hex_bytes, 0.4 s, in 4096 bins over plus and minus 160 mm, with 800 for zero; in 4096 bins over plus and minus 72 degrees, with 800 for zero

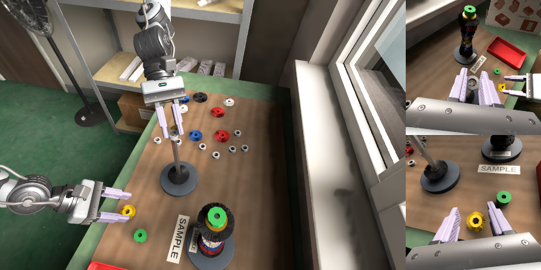R -206 556 197, 76 65 10, 13 0 -99, 53. L -64 359 307, 23 64 -73, -95 0 -30, 25. Base. Camera 615, 2 77 64, 100 -2 0

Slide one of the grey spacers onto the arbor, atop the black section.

80080080080080080070C6D98018FF7F97F67F8D70800800800
